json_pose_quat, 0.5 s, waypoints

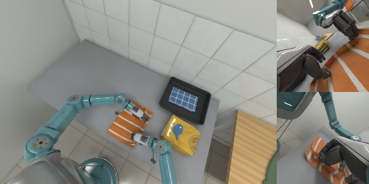R 492 28 816, -12 26 -96, -37 88 29, 0, tips 14 45 121, 21 57 124, 4 53 123. L 613 103 811, 16 -39 -91, -35 84 -42, 42, tips 15 -18 124, 21 -75 125, 4 -75 125. Base. Camera 383 -37 1692, 35 33 -88, 77 -63 7
{"right": {"position": [0.492, 0.028, 0.816], "rotation": [0.031, 0.196, -0.970, -0.141], "gripper": 0.000, "thumb": [0.014, 0.045, 0.121], "index": [0.021, 0.057, 0.124], "middle": [0.004, 0.053, 0.123]}, "left": {"position": [0.613, 0.103, 0.811], "rotation": [0.043, -0.193, 0.957, -0.213], "gripper": 0.042, "thumb": [0.015, -0.018, 0.124], "index": [0.021, -0.075, 0.125], "middle": [0.004, -0.075, 0.125]}, "base": [0.000, 0.000, 0.000]}

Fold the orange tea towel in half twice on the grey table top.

{"right": {"position": [0.495, 0.024, 0.813], "rotation": [0.035, 0.195, -0.966, -0.168], "gripper": 0.001, "thumb": [0.017, 0.054, 0.117], "index": [0.020, 0.049, 0.121]}, "left": {"position": [0.617, 0.095, 0.811]}}
